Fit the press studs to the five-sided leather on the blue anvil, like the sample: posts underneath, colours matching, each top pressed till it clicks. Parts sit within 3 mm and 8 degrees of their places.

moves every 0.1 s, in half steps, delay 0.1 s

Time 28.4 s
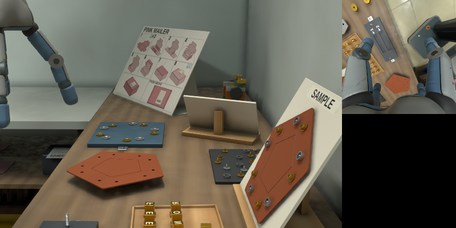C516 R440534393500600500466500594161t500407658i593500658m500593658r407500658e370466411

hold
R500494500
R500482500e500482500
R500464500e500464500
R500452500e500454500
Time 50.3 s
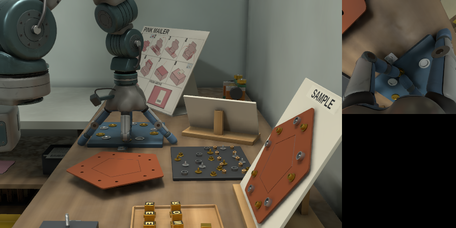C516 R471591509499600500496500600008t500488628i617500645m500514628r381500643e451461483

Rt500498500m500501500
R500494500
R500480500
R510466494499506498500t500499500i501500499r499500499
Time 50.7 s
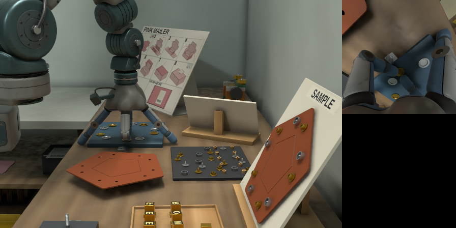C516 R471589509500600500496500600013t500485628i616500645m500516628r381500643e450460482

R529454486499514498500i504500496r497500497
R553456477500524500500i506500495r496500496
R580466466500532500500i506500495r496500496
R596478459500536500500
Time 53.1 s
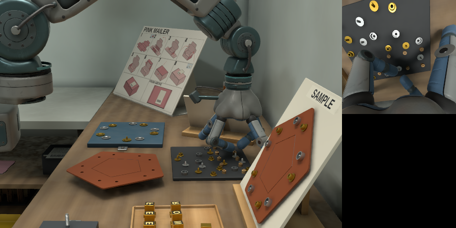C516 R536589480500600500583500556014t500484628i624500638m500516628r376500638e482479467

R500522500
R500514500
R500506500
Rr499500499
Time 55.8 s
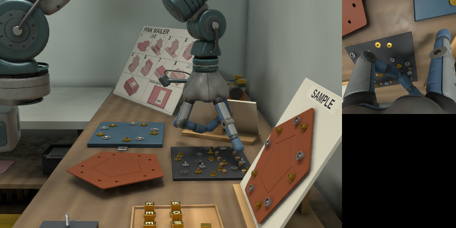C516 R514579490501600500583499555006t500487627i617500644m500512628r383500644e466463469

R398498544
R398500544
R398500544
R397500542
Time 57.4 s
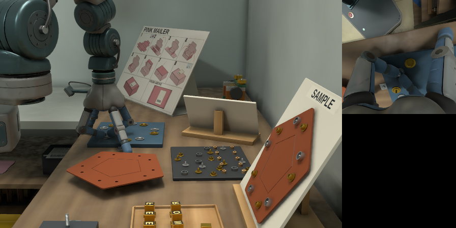C516 R457591514500600500583500555006t500487627i619500643m500512628r381500643e444460487

hold
Rt500501500
Rt500501500m500500499
Rt500499500m500501500
Rt500496500m500503500
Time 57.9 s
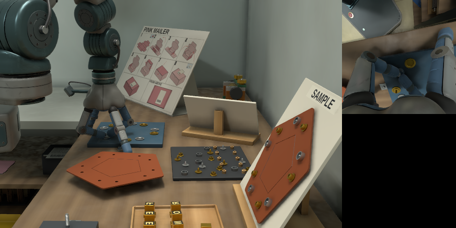C516 R457591514500600500583500556006t500488628i619500643m500513627r381500643e444460487

hold
Rt500498500i502500498r498500498
R500498500i504500497r496500497
R500488500i504500496m500501500r496500496
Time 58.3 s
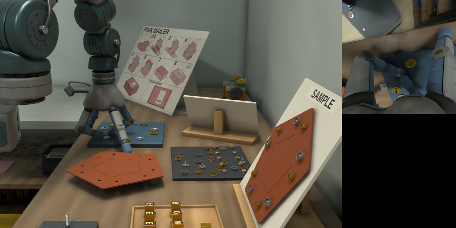C516 R457590514500600500583500556012t500484628i620500642m500515628r380500642e443460487

R502476499
R514462492500508500500i502500498r498500498
R530456481500518500500
R555460467500526500500i501500499r499500499
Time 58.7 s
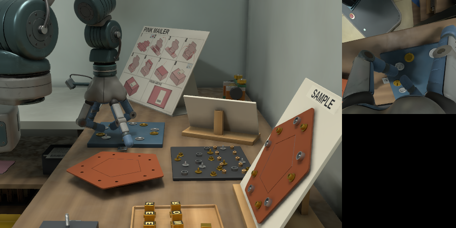C516 R458585513500600500585500552013t500484627i623500639m500516628r377500639e442457483

R573470454500532500500r499500499
R583482448500536500500
R585490447500538500500
R585496447500538500500
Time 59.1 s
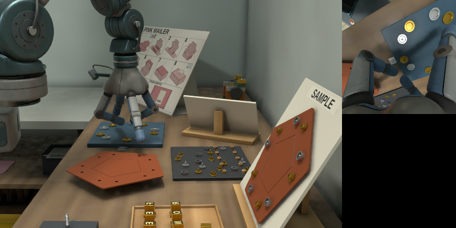C516 R474579503500600500595500530013t500484627i624500639m500516628r376500638e445455472

R585498447499536498500
R585500447499536498500
R584500450500536500500
R586500449500536500500
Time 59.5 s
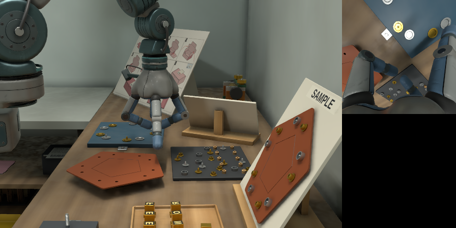C516 R494579491499600500600501500013t500484627i624500639m500516628r376500638e455458466

R585500447499538498500
R583502448499538498500e539526476
R583504448499536498500
R585506447499536498500
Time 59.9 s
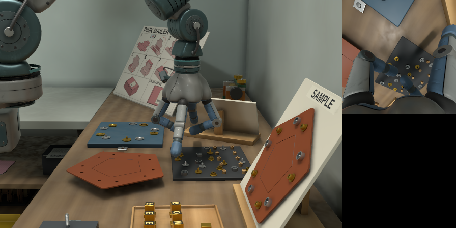C516 R512579479499600500596500473013t500484627i624500639m500516628r376500638e464463461

R583510451499536498500
R569518459502536499500
R552522466502534499500
R530522481499530498500
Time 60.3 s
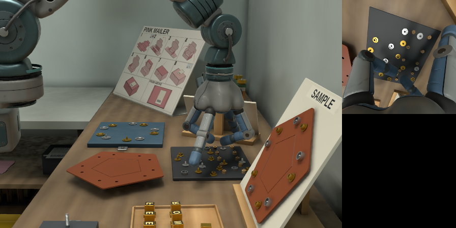C516 R527582470499600500586501449013t500484627i624500639m500516628r376500638e473471458

R512520493499522498500
R503512501499512498500
hold
hold
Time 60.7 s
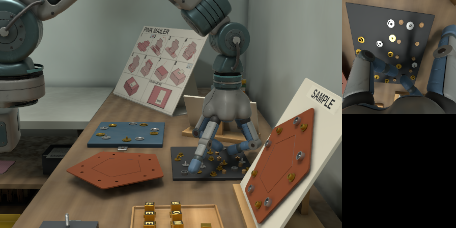C516 R529585469500600500580500439013t500484627i624500639m500516628r376500638e475472458

hold
R498512501
R497524502
R497530502
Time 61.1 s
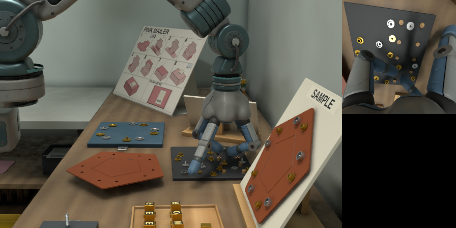C516 R528588469500600500580500440013t500484627i624500639m500516628r376500638e476473459

R500530500
R500522500
R500514500
Ri501500499
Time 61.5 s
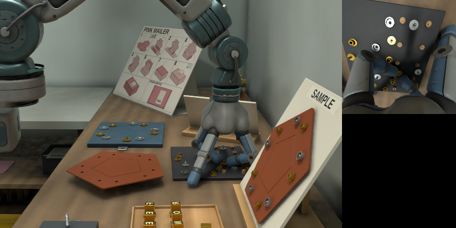C516 R528592469500600500580500440013t500484627i624500638m500516628r376500638e478476459

Ri502500498
R500502500
hold
Rt500505500i499500501m500495500
Ri498500502
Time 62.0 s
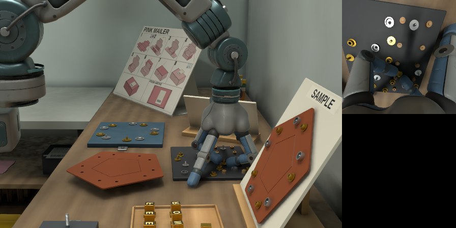C516 R528592469500600500580500440013t500484627i626500636m500516628r375500638e478476459

Rt500505500m500495500
Rt500500499m500500499
Rt500500499i497500503m500499498r503500502
Ri495500504r505500504
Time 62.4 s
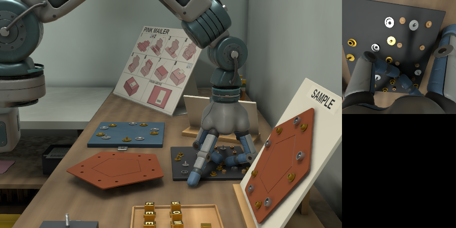C516 R528592469500600500580500440006t500488628i625500638m500513628r376500638e478476459

Rt500501499i494500505m500498499r506500505
Ri494500506r507500506
hold
R500502500i493500506
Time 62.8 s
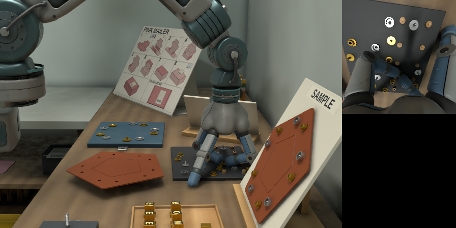C516 R528592469500600500580500440006t500488627i623500639m500513627r377500639e478476459

R500492500i494500505r507500505
R498476501
R486458503500496500500i496500504r505500504
R471444505500494500500t500501500i496500503
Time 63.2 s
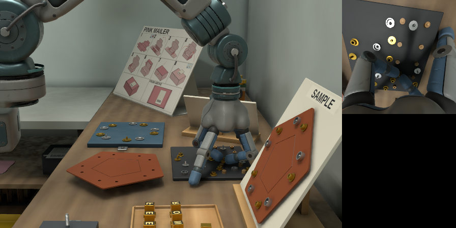C516 R528589470500600500580500440006t500488627i618500643m500513628r384500644e476473459

R440448511500490500500
R416462518500488500500i499500500r501500501
R400478522501486502500i499500500e434456493
R396490524501486502500t500501499e437464494
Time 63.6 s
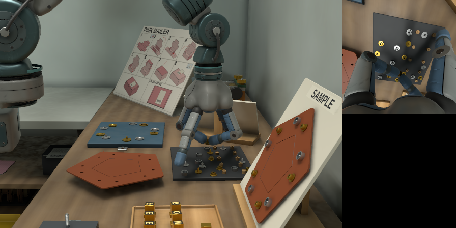C516 R517580472501600500584499445006t500488628i615500646m500513628r385500645e466464458

R398496530501486502500i501500500m500499499
R404500545498486501500i501500500
R420500566498486501500
R439500583501486502500
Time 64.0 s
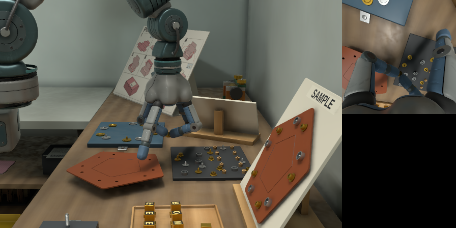C516 R493579481501600500590499456006t500488628i616500645m500513628r385500645e452456462

R460500596501488502500i501500499r499500500
R480502603501492502500
R496504608
R505508607i499500500r499500499
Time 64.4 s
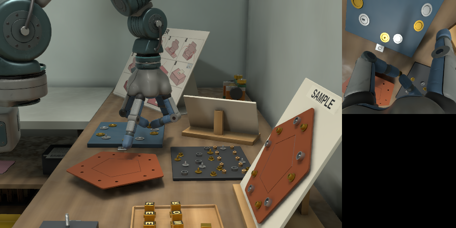C516 R486579501500600500593500462006t500488628i616500645m500513628r384500645e452457474

R509522601r497500497
R506534588
R504544560e523540553
R502546531
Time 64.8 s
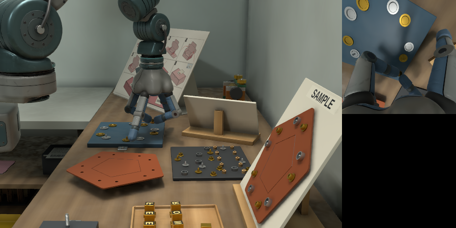C516 R487583519500600500593500462006t500488628i615500645m500513628r382500644e456461487

R501536511
R502520503
R500508500
R501502497
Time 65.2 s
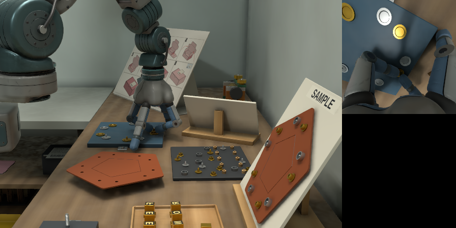C516 R487591524500600500593500462006t500488628i615500645m500513628r381500643e459467492

hold
hold
Ri499500501
Ri500500501m500499500
R500500500t500499500i499500500m500501500
